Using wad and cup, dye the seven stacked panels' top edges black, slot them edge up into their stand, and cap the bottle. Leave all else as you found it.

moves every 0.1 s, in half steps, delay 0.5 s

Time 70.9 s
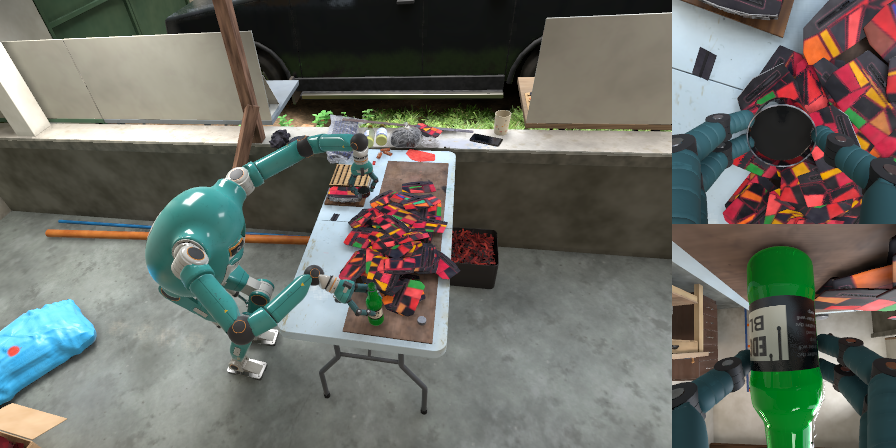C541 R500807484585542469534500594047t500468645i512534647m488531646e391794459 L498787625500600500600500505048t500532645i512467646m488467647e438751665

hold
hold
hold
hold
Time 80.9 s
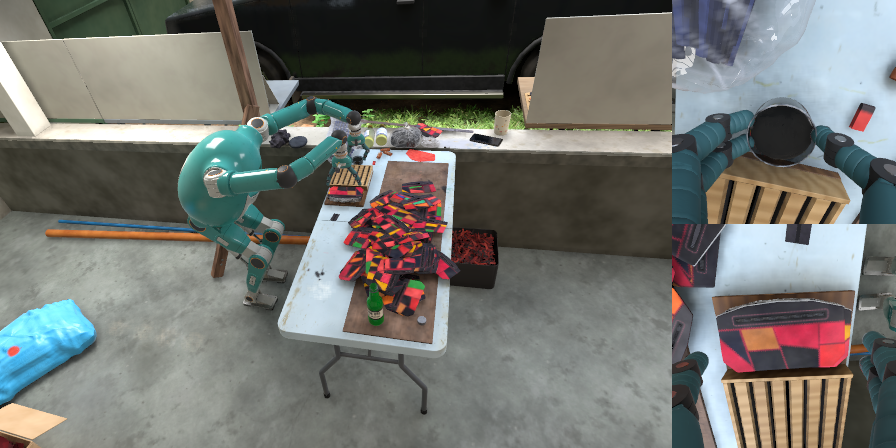C541 R476802663500600500402500522126t500425645i512574647m488574646e421754614 L492820736500600500600500501048t500532645i512467646m488467647e438763788

L500510500
L500510500
L500510500
L500508500
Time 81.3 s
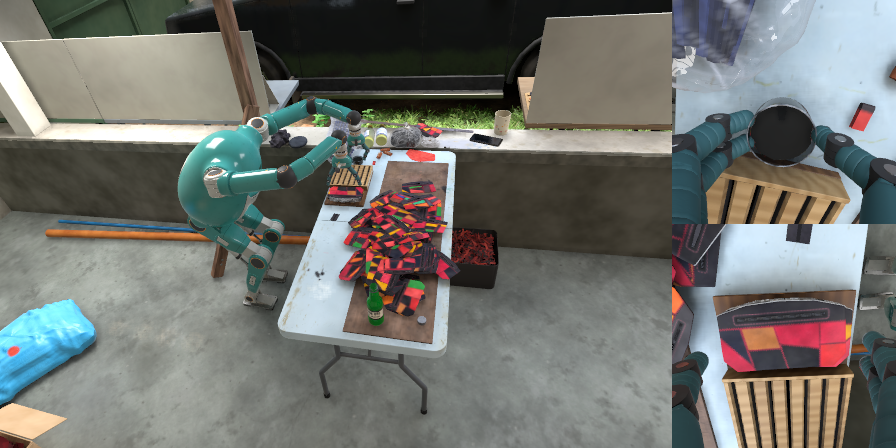C541 R476802663500600500402500522126t500425645i512574647m488574646e421754614 L492820736500600500600500501048t500532645i512467646m488467647e438763788

L500508500
L500508500
L500508500
L500510500
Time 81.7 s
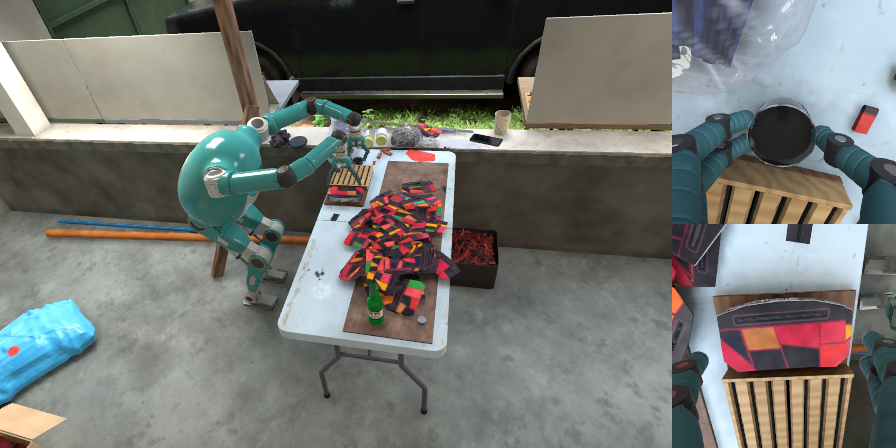C541 R476802663500600500402500522126t500425645i512574647m488574646e421754614 L492822736500600500600500501048t500532645i512467646m488467647e438764788

L500498500
L500498500
hold
hold
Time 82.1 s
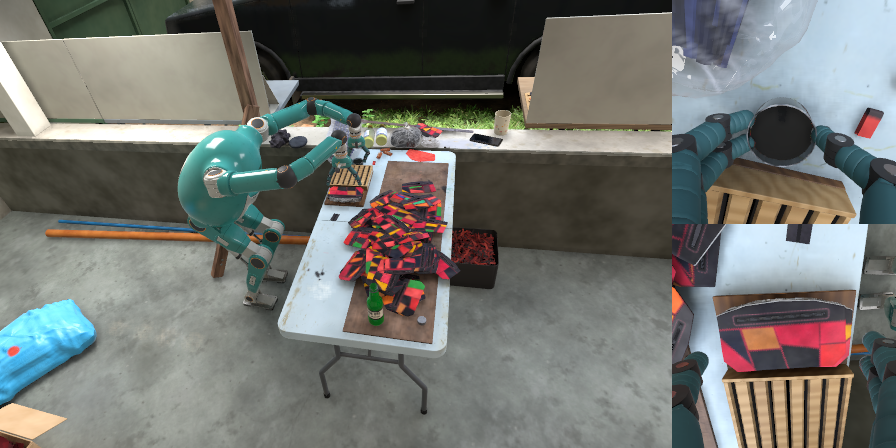C541 R476802663500600500402500522126t500425645i512574647m488574646e421754614 L492823736500600500600500501048t500532645i512467646m488467647e438765788

hold
hold
hold
Lm500507499
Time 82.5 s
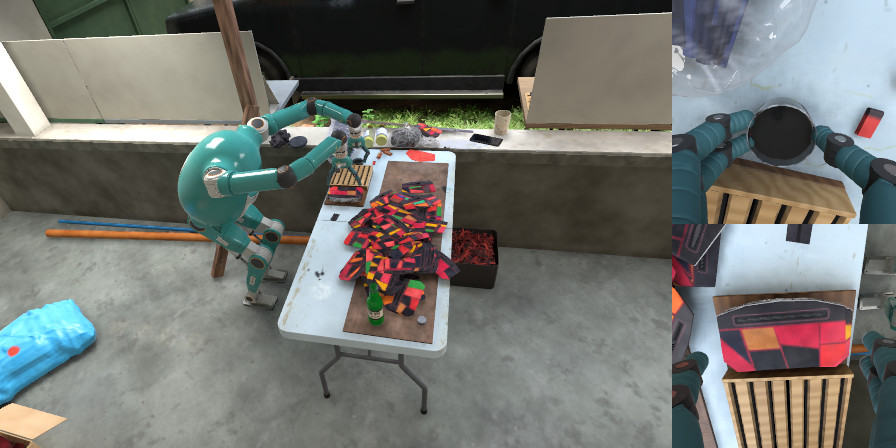C541 R476802663500600500402500522126t500425645i512574647m488574646e421754614 L492823736500600500600500501048t500532645i512467646m488467647e438765788

Lt500495499i500503499m500504499
Lt500503500i500497500m500497500
Lt500509500i500492500m500493500
Lt500510500i500492500m500493500
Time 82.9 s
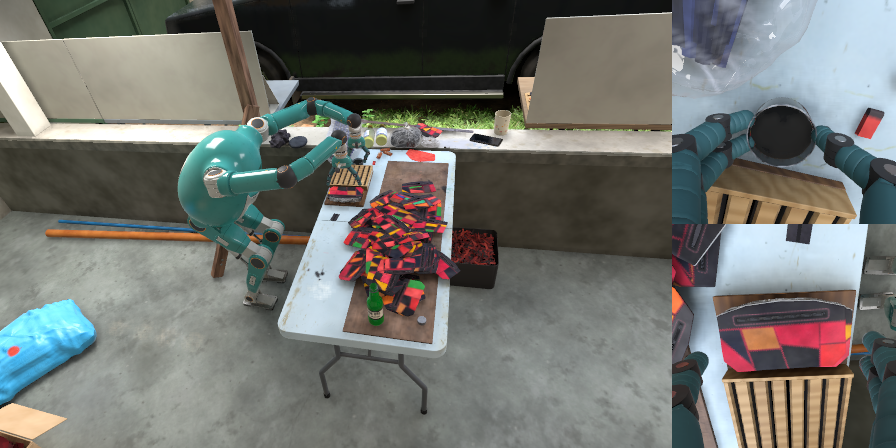C541 R476802663500600500402500522126t500425645i512574647m488574646e421754614 L492823736500600500600500501048t500532645i512467646m488467647e438765788

hold
Lt500503500
Li500499500
hold
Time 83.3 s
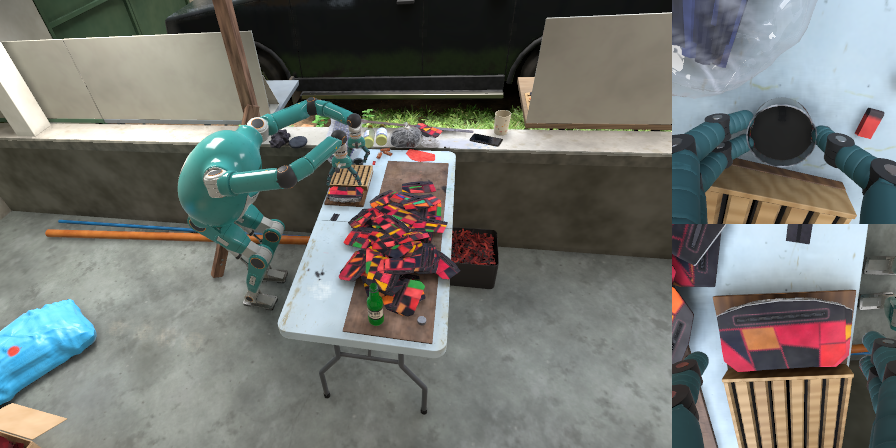C541 R476802663500600500402500522126t500425645i512574647m488574646e421754614 L492823736500600500600500501052t500534645i512466646m488465646e438765788

hold
L500494500
L500464500
L500430498
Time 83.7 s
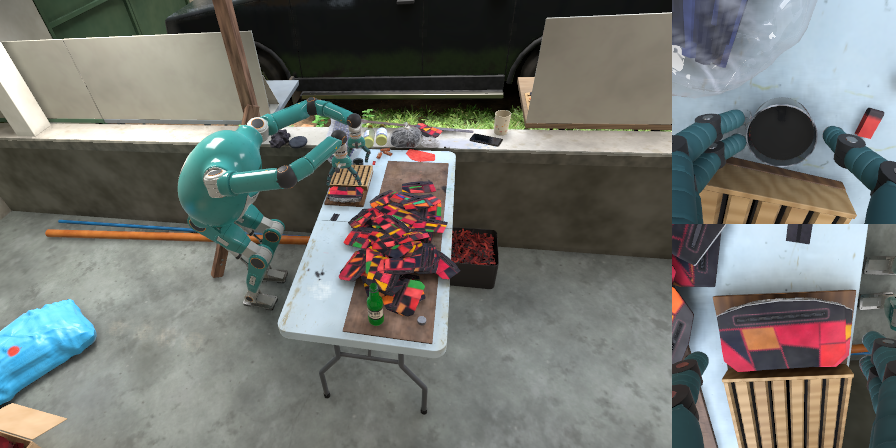C541 R476802663500600500402500522126t500425645i512574647m488574646e421754614 L492823736500600500600500501066t500543645i512459646m488459646e438765788

L500416498
L500422500
L500452502
hold
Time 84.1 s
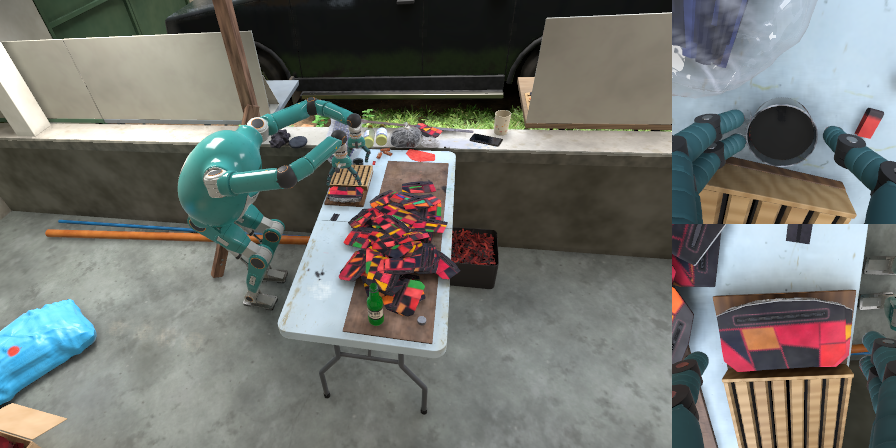C541 R476802663500600500402500522126t500425645i512574647m488574646e421754614 L492822736500600500600500501066t500543645i512459646m488459646e438764788

L500500500
hold
L506502500500502500500t500496500i500504500m500504500
L538510504502512500500t500488500i500512500m500512500
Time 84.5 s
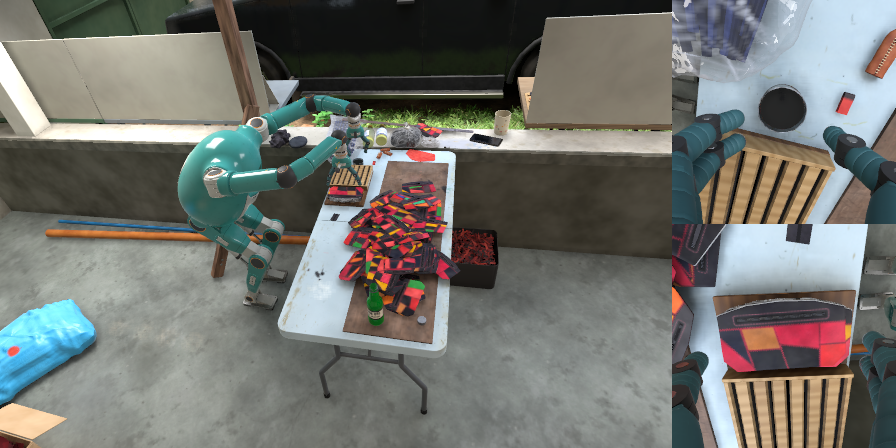C541 R476802663500600500402500522126t500425645i512574647m488574646e421754614 L492807736500600499600500501067t500543645i512459646m488459646e438759787

L577520507502522502500t500488500i500512500m500512500
L593526508500526502500t500488500i500512500m500512500
L589524507500526500500t500488500i500512500m500512500
L552514505502516498500t500498500i500501500m500502500
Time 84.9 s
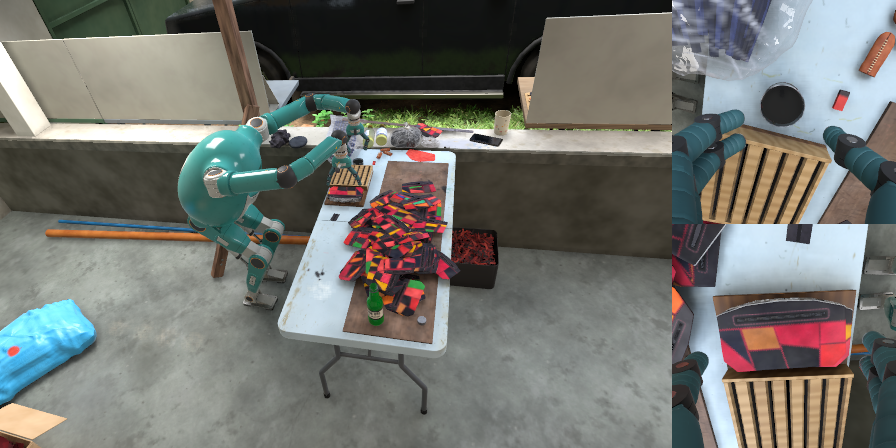C541 R476802663500600500402500522126t500425645i512574647m488574646e421754614 L493805736500600500600500501066t500542645i512459646m488459646e438758786

Lt500495499i500504499m500505499
L502498502t500499500i500501500m500501500
L502500502500500498500t500496500i500503500m500503500
hold
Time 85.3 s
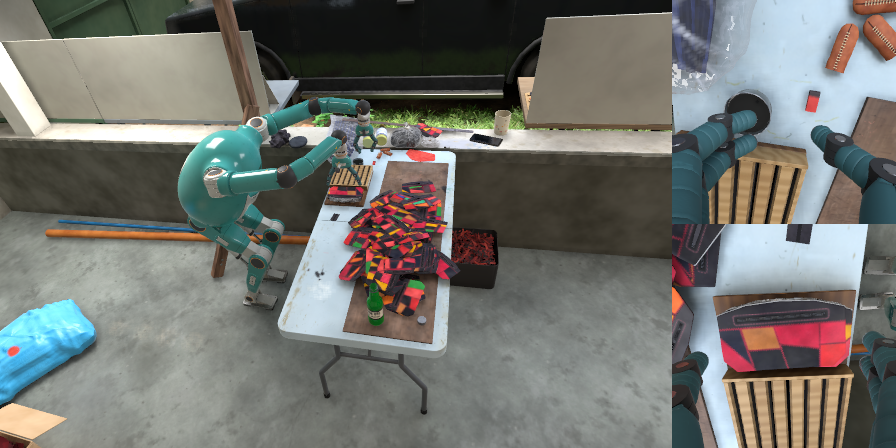C541 R476802663500600500402500522126t500425645i512574647m488574646e421754614 L509809737498600500599502485040t500529645i512472646m488472647e446761771

L500500498t500499500i500501500
L500502498t500498500i500502500m500503500
L500510500i500501500m500502500
L500524500500502500500t500495498i500504499m500504499
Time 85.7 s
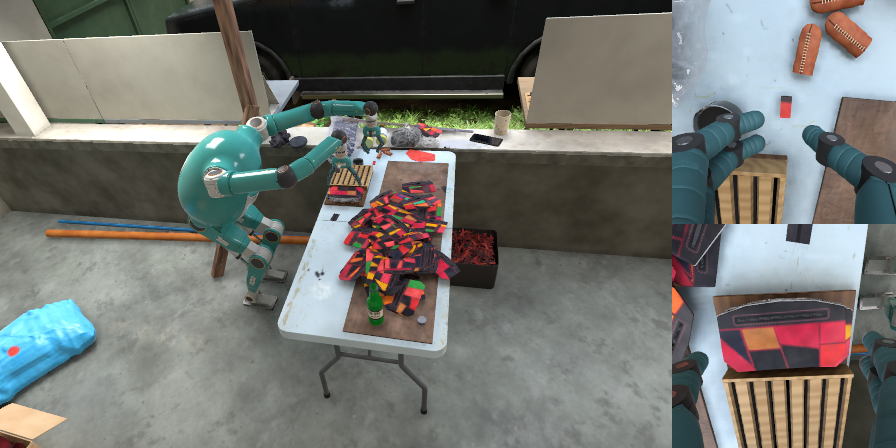C541 R476802663500600500402500522126t500425645i512574647m488574646e421754614 L513810738499600501598501481030t500524645i512476646m488477646e446761769

L500538500t500499500i500500501m500501500
L500546500500502500500t500497499i500502499m500503499
L500546500t500501501i500499500m500500501
L500538500t500502501i500501500m500499500
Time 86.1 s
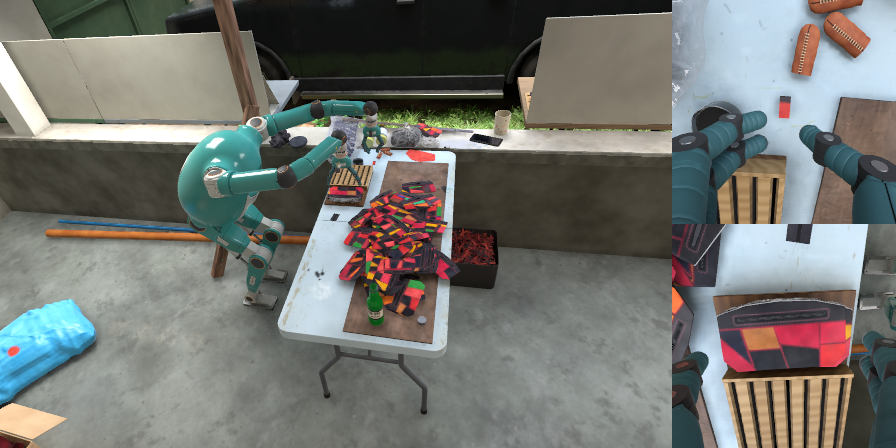C541 R476802663500600500402500522126t500425645i512574647m488574646e421754614 L513810737500600501598500481026t500522645i512478646m488479646e446761770

L500528500
L500520500
L500510500
hold
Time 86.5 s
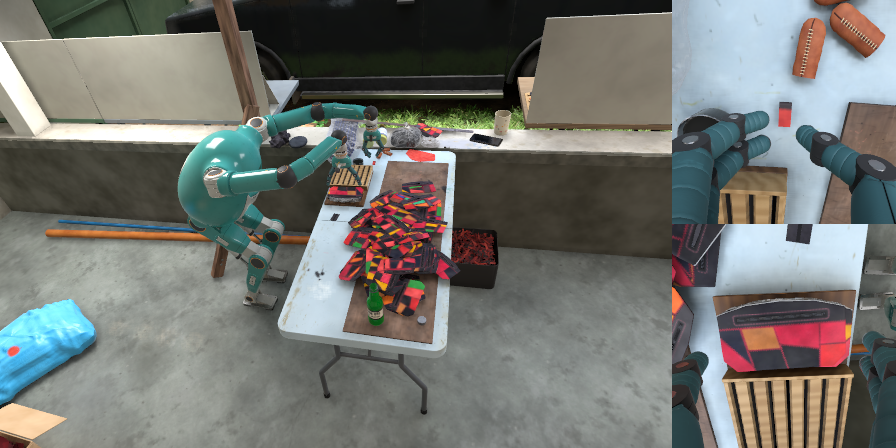C541 R476802663500600500402500522126t500425645i512574647m488574646e421754614 L513818737500600501598500479021t500519644i512479646m488481646e446765770

hold
L500500500
hold
L500502500
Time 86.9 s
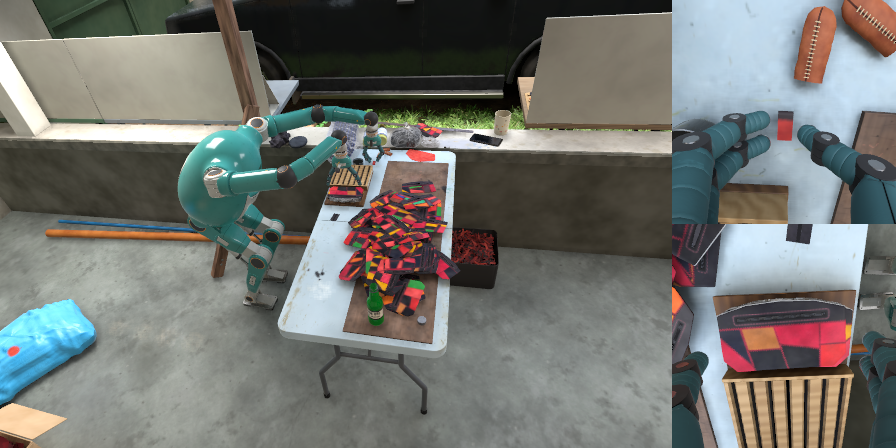C541 R476802663500600500402500522126t500425645i512574647m488574646e421754614 L513824737500600500598500479023t500520645i512480646m488481646e446768771

hold
L500502500
L500502500
L500502500
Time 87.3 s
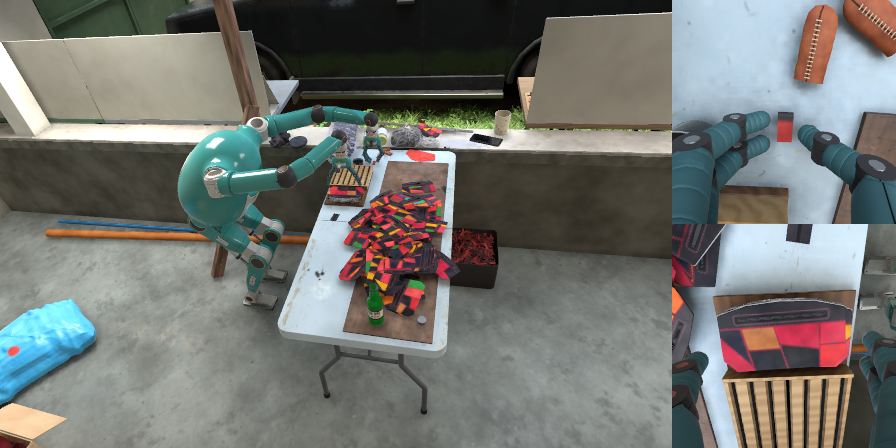C541 R476802663500600500402500522126t500425645i512574647m488574646e421754614 L513825737500600500598500479023t500521645i512480646m488481646e446768771

L500502500
Lt500495500i500504500m500504500
hold
Lt500495500i500504500
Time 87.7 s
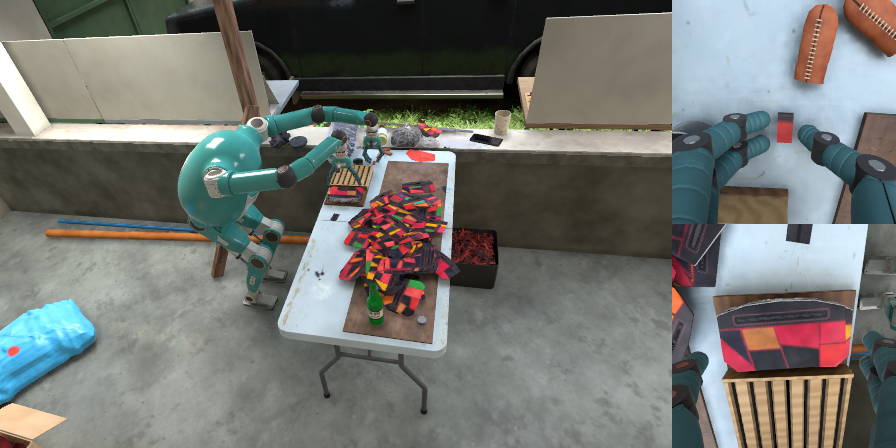C541 R476802663500600500402500522126t500425645i512574647m488574646e421754614 L513825737500600500598500479023t500521645i512480646m488481646e446768771

Lt500495500i500504500m500504500
Lt500495500i500504500
Lt500495500i500504500m500504500
Lt500495500i500504500m500504500
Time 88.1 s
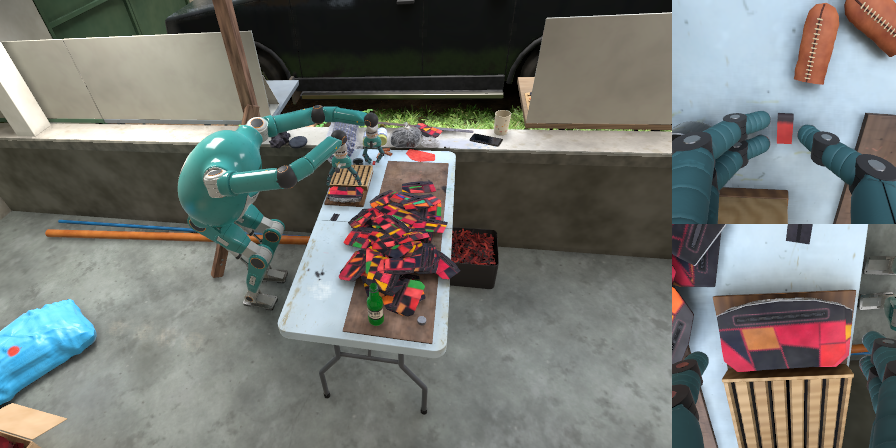C541 R476802663500600500402500522126t500425645i512574647m488574646e421754614 L513825737500600500598500479019t500518645i512482646m488482646e446769771

Lt500495500i500504500m500504500
Lt500500499i500505500m500504500
L500502500t500495498i500504499m500503499
Lt500493497i500505498m500504498
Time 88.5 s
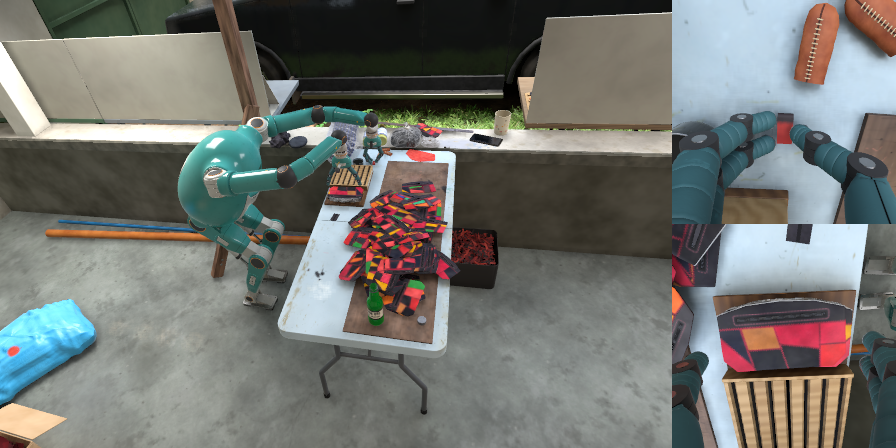C541 R476802663500600500402500522126t500425645i512574647m488574646e421754614 L513825737500600500598500479010t500513645i512486646m488486646e446769771

Lt500492497m500504498
Lt500493497i500504498
Lt500492497i500505498m500505498
Lt500492496i500506497
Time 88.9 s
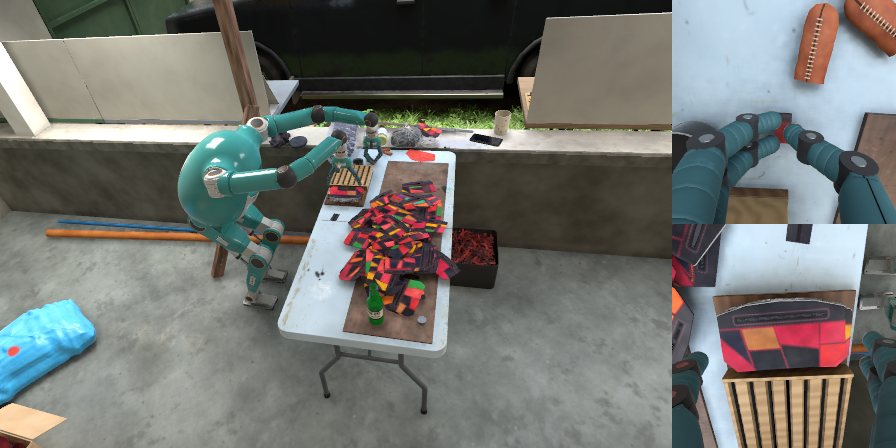C541 R476802663500600500402500522126t500425645i512574647m488574646e421754614 L513825737500600500598500479001t500509645i512491646m488490646e446768771

Lt500491496m500506498
Lt500490495i500507497m500507497
hold
Lt500489494i500509496m500508496
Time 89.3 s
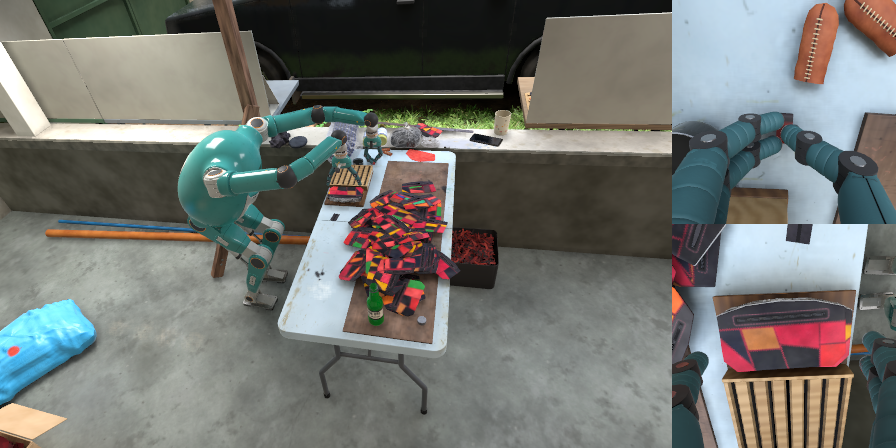C541 R476802663500600500402500522126t500425645i512574647m488574646e421754614 L513825737500600500598500479000t500506644i512492646m488491646e446768771

Rt500498499i500502499m500502499
Rt500491496i500509496m500509496 Lt500487493i500510495m500509496
Rt500481488i500519489m500519489
Rt500477483i500524485m500524485 Lt500485492i500511495m500511495
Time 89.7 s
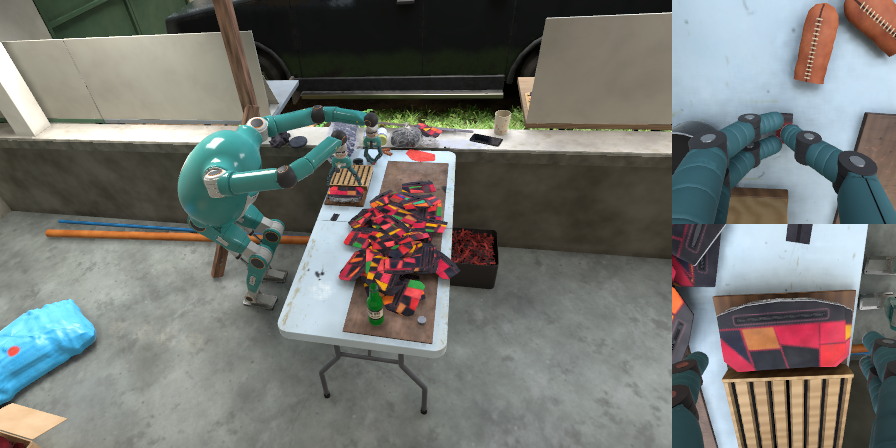C541 R476802663500600500402500522126t500425645i512574647m488574646e421754614 L513825737500600500598500479000t500506644i512491646m488491646e446768771

Rt500481484i500520486m500520486
Lt500484491i500512494m500512495
hold
Rt500499499i500502498 Lt500482490i500514493m500513494
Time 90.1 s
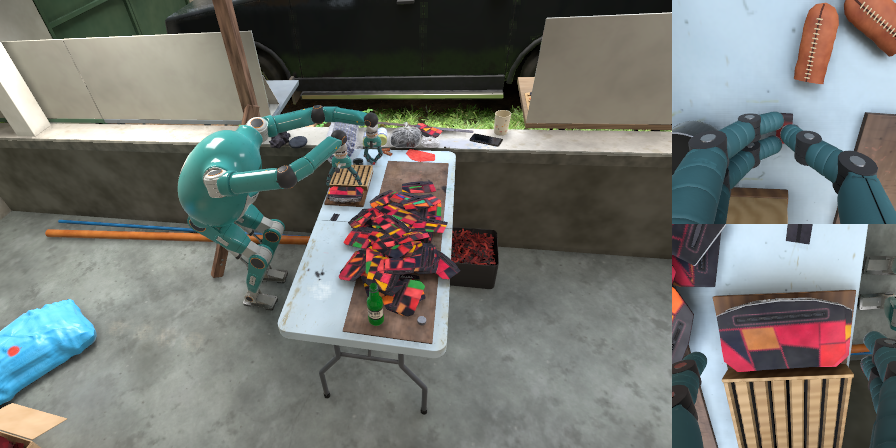C541 R476802663500600500402500522126t500420643i512579645m488579644e421754614 L513825737500600500598500479000t500506644i512491646m488491646e446769771

hold
Rt500505504i500495503m500494503 L500496500t500481489i500515493m500514493
L500484500
Rt500505504i500495503m500495503 L500466500t500480488i500516492m500516493
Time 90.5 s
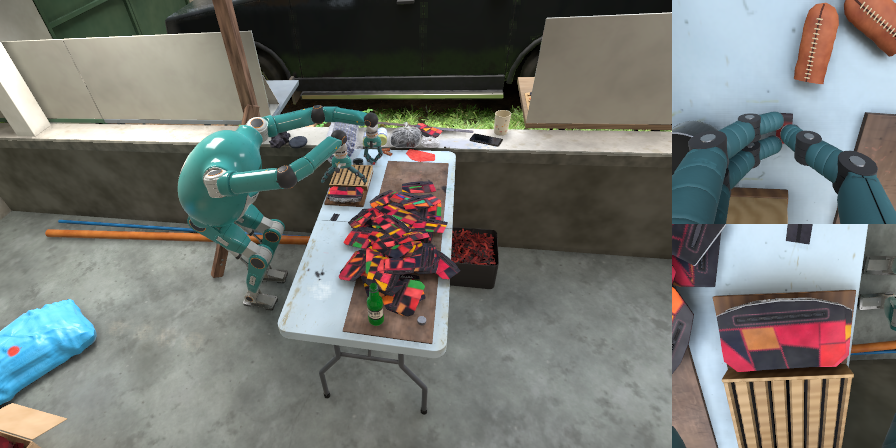C541 R476802663500600500402500522126t500398626i512601630m488601630e421754614 L513825737500600500598500479000t500506644i512491646m488491646e446769771

Rt500504504i500495503m500497502 L500452500
Rt500501501i500499500 L494446500496500502500t500478487i500517491m500517492
Rt500508505i500494504m500492505 L482444501492500502500
Rt500502502i500499501m500499501 L458456501478500503500t500477486i500518491m500518491
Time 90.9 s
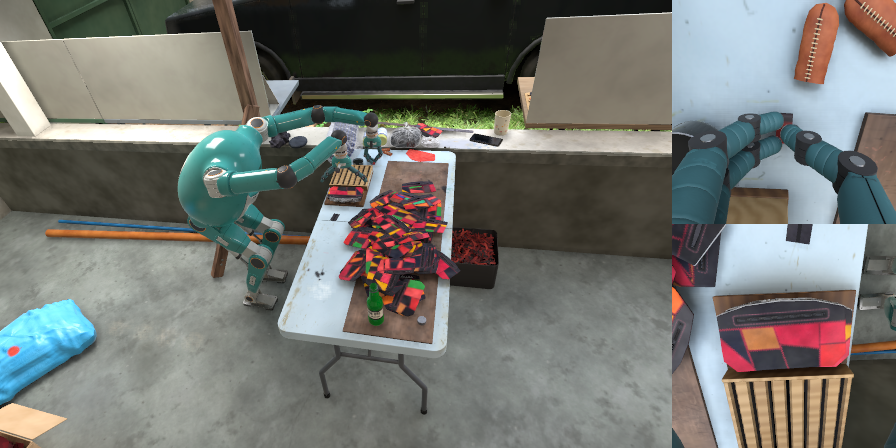C541 R476802663500600500402500522126t500400627i512599631m488599631e421754614 L513825737500600501598501479000t500506644i512491646m488491646e446768771

Rt500507505i500494504m500495503 L428472500462502508500
Rt500498499i500501499m500502498 L418484503459502510500
Ri500501499 L432488502464500508500
Rm500503498 L456494499476500505500
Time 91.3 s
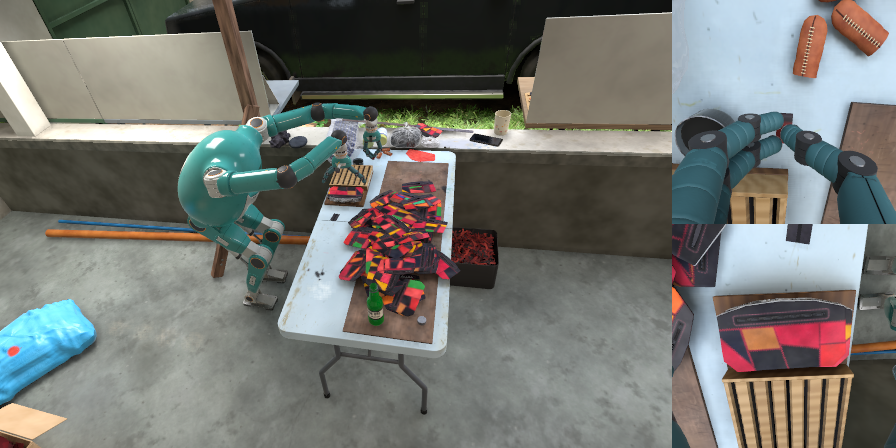C541 R476802663500600500402500522126t500404631i512595633m488594634e421754614 L512814737499600498598501479000t500506644i512491646m488491646e445763773

L482498499488500503500
hold
hold
hold
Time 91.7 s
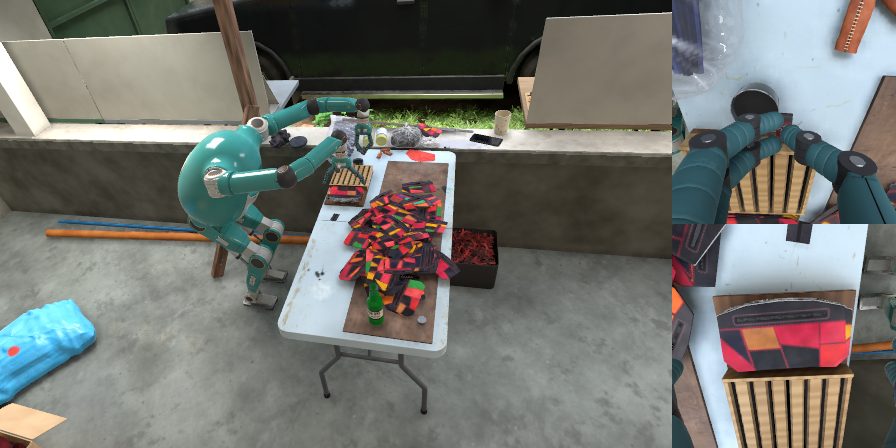C541 R476802663500600500402500522126t500409635i512591636m488590636e421754614 L499808737495597477598500478000t500506644i512491646m488491646e438764787

R500516500
R500534498500498500500
R500552496
R500564496500496498500
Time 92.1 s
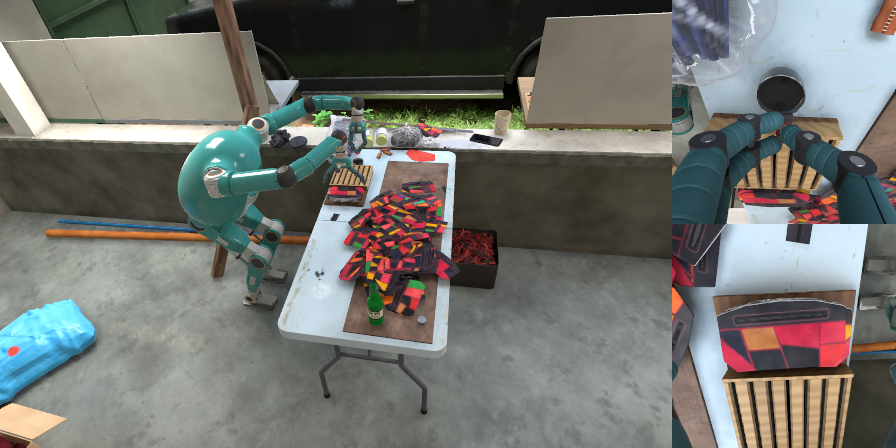C541 R476802663500600500402500522126t500406633i512593635m488593634e421754614 L494807737493594467598500478000t500506644i512491646m488491646e434764794

R500562498
R500548498
R500532498
R500520500
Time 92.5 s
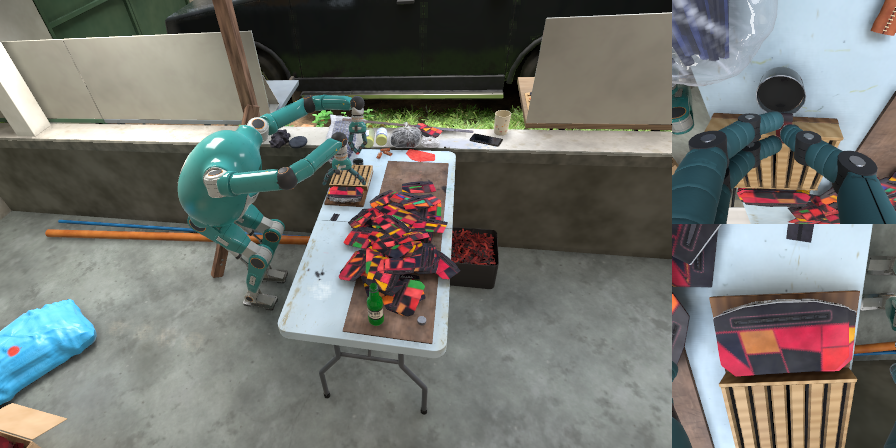C541 R476806663500600500402500521126t500406633i512593634m488593634e421756613 L493807737492594467598500478000t500506644i512491646m488491646e434764794

hold
R500502500
Rt500503502i500496502m500496502
Rt500511508i500489508m500488508
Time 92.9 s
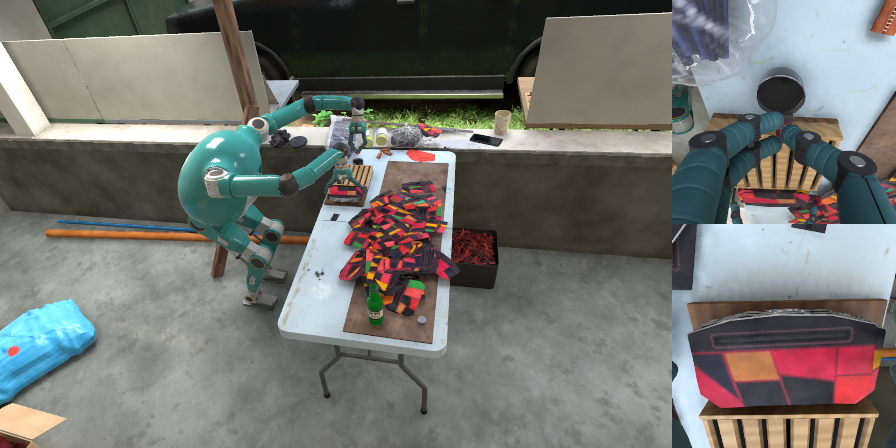C541 R476818662501600500402501520126t500406633i512593634m488593634e421763611 L493807737492594467598500478000t500506644i512491646m488491646e434764794

Ri500489508m500492506
Rt500500501i500499500m500499500
Rt500495497i500500499m500500499
hold
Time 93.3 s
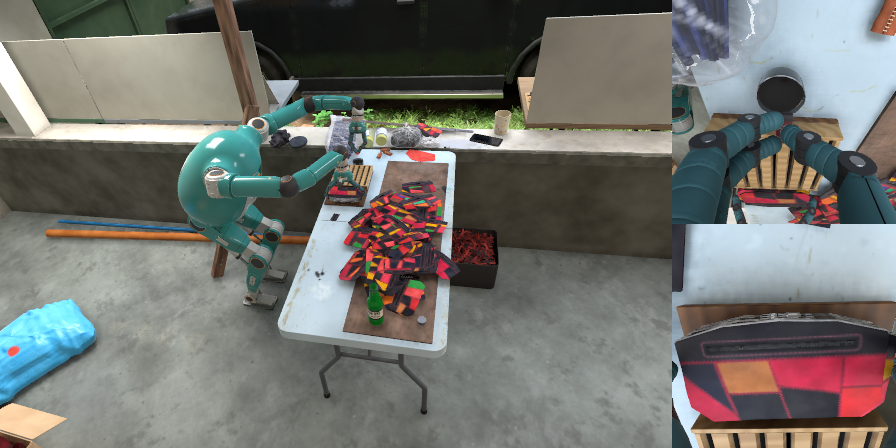C541 R476821662501600500402501519126t500406633i512593634m488593634e421765611 L493807737492594467598500478000t500506644i512491646m488491646e434764794

Rt500502501i500495503m500496503
hold
hold
Rt500502501
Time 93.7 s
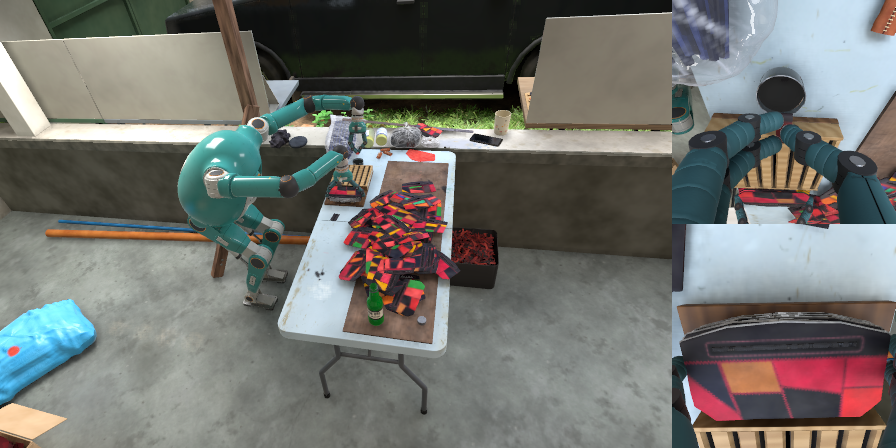C541 R476820662501600500402501519126t500413638i512588638m488589638e421764611 L493807737492594467598500478000t500506644i512491646m488491646e434764794

Ri500497502
hold
hold
R502498500
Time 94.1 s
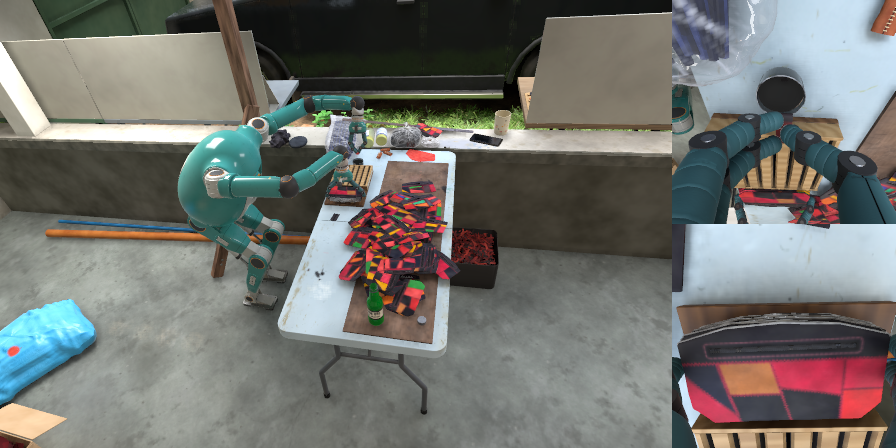C541 R476821662500600500402500519126t500411637i512587638m488588638e421764611 L493807737492594467598500478000t500506644i512491646m488491646e434764794

R502492500
R500480500
R500468500e500476502
R500454500i500499500
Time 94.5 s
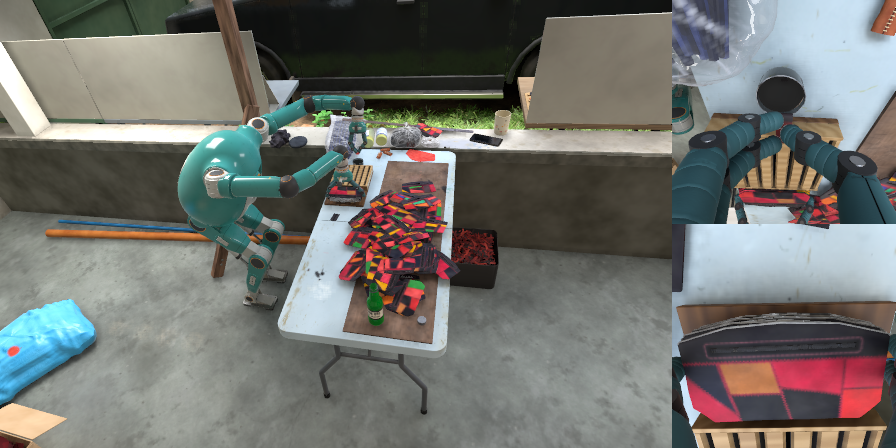C541 R476821662500600500402500520126t500412637i512588638m488588638e421764611 L493807737492594467598500478000t500506644i512491646m488491646e434764794

R500450500
R500468500
hold
hold
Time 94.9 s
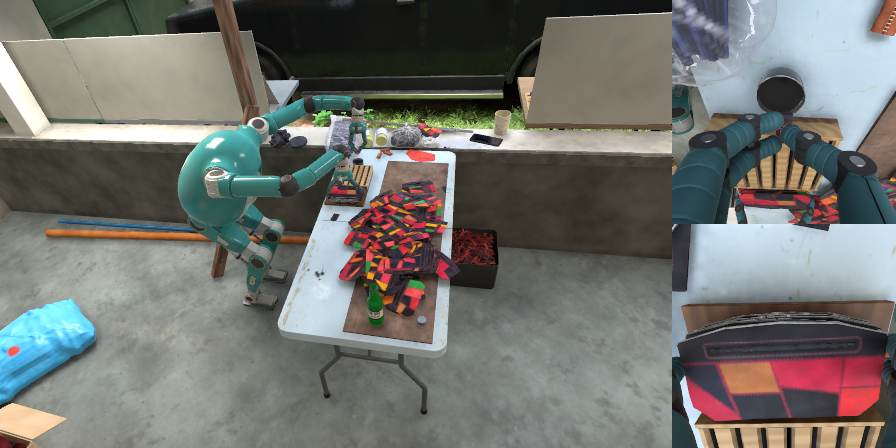C541 R476818662501600500402501520126t500412637i512585640m488587639e421762611 L494807737492594467598500478000t500506644i512491646m488491646e434764794

R500500500
hold
R500496500t500504502i500499501m500497501 L498502500
R496478500t500512506i500493504m500491504 L498512498
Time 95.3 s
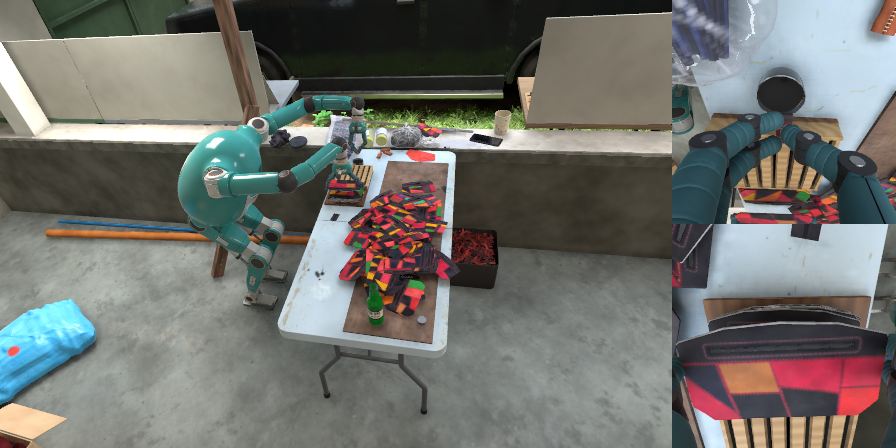C541 R476810662501600500402501520126t500412637i512585639m488587639e421758612 L493807737492594467598500478000t500506644i512491646m488491646e434764794

R490456501500502500500t500515507i500490505m500489505 L498524498500502500500
R486430503500504500500t500515507i500489505m500488506 L498538496
R484416507498502500500m500487506 L498544496
R487428521488492493500t500515507i500489505e496446528 L500542498
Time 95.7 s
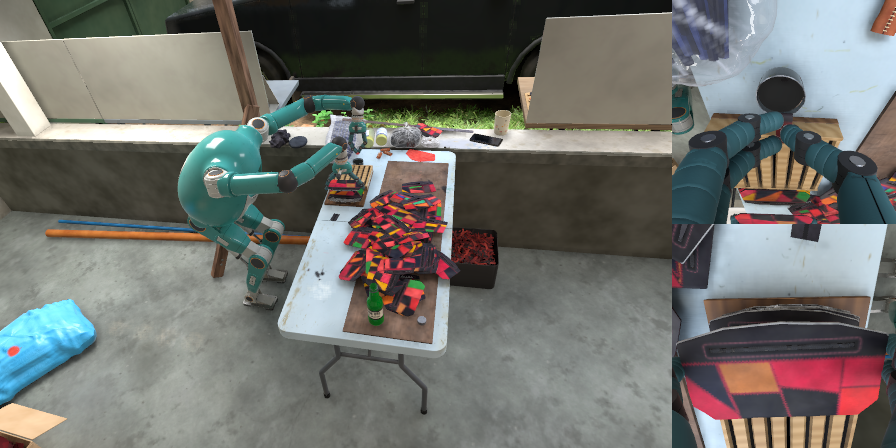C541 R476810662501600500402501520126t500412637i512585639m488587639e421758612 L493807737492594467598500478000t500506644i512491646m488491646e434764794

R492450533473480486500t500516507i500488505m500486506e497452546 L500536500
R496470536463470478500t500517507m500485506e499460556 L500528500
R498482536456466473500t500518508i500487506 L500518500
R500490538454462471500t500519508i500486506m500484507 L500510500
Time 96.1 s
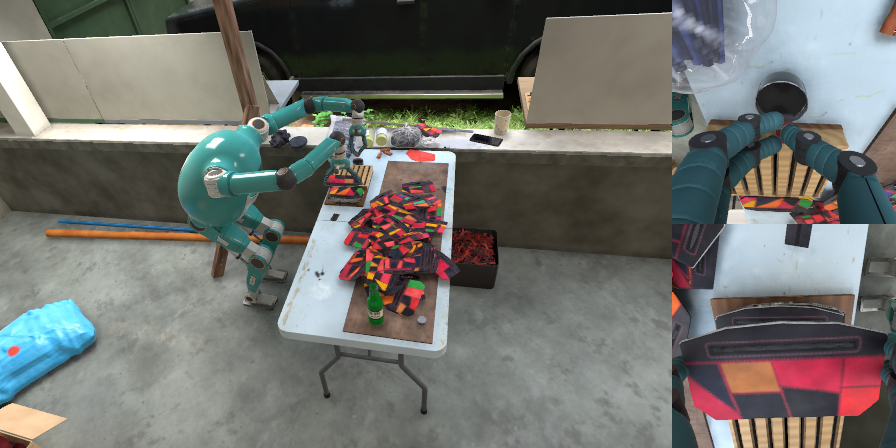C541 R474800662501600500402501521126t500415639i512584640m488586639e420754612 L493812736492594467597500478000t500506644i512491646m488491646e434766794

R503494542454460471500 L500500500
R503496544454462471500t500521508i500485506m500483507 L500482500
R501496544454462471500 L500460500
R501496544454462471500t500523509i500484507m500481508 L496442500498500500500
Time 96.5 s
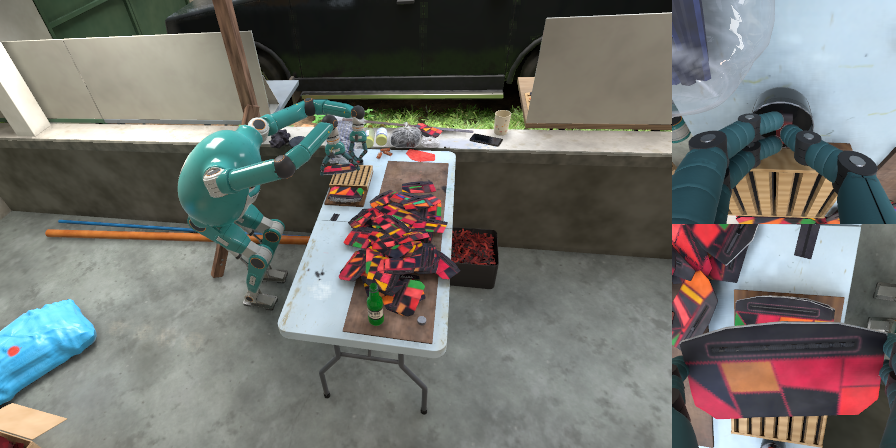C541 R473788669515597480401516503126t500415639i512584640m488585639e420742623 L493821736492594467597500477000t500506644i512491646m488491646e433769794

R503498542454462471500 L492432498496500502500
R503498542454460471500t500524509i500482507m500479508 L488418499492500502500
R502498540454460473500 L484406499490500503500
R502498540454462473500t500525509e485488545 L480402499490500503500
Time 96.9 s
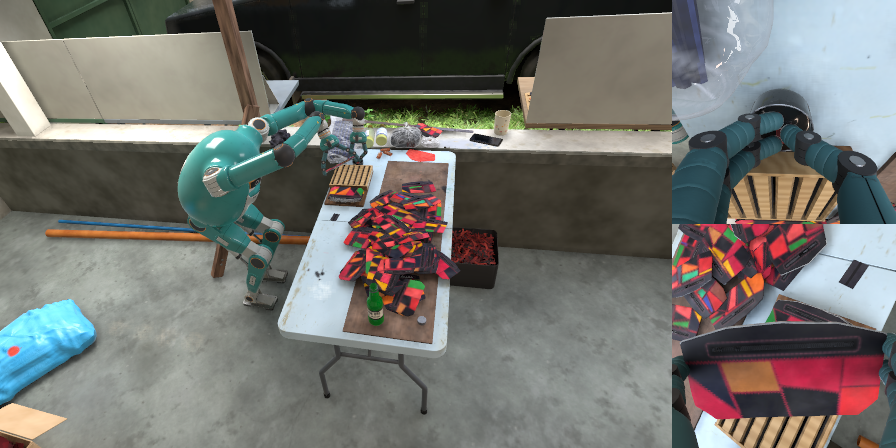C541 R474786676541581458409530471126t500415639i512583641m488585640e419739633 L493820736492594467597500478000t500506644i512491646m488491646e433769794

R502498538456462471500e483486545 L482400499490502503500
R504498538456462471500e484492541 L482400499488500503500
R504498536456462473500e488498535 L482402495488500503500
R504498530465470478500 L481412483490500503500
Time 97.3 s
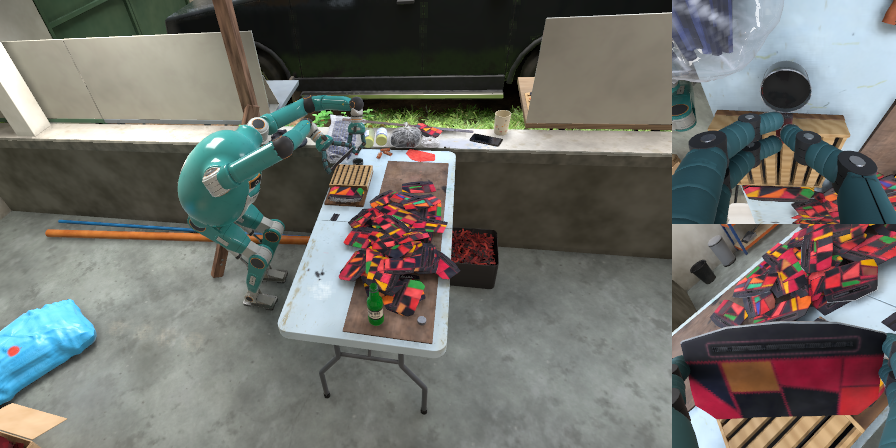C541 R475784687573548451434530431126t500415639i512583641m488585640e416736647 L491802736491592463597500478000t500506644i512491646m488491646e432762795

R503498520475478483500 L478424465492500502500
R501500510487488491500 L479450443
R500500502496496498500 L482474431e515484475
L486490439e513494479
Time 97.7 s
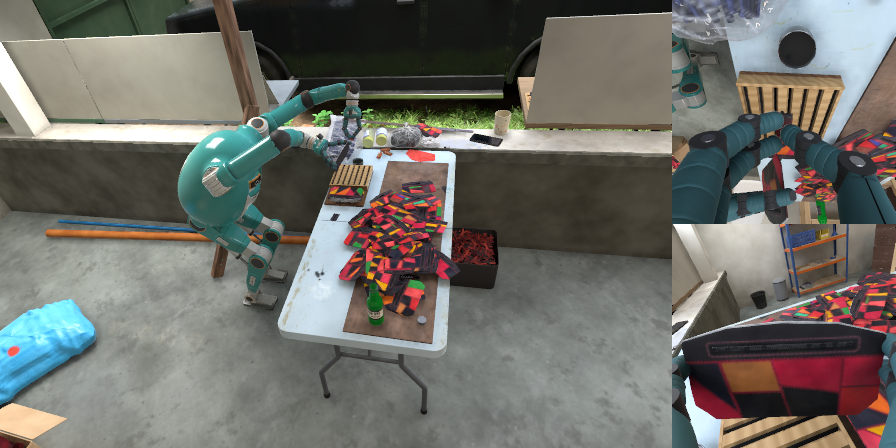C541 R477783695590519461459515410126t500415639i512583641m488585640e414734654 L487783736490589456597500477000t500506644i512491646m488491646e432757795

L491496456e509502485
L495500478e506500492
L500500494498500500500
Ri500483506m500478508 L500500500
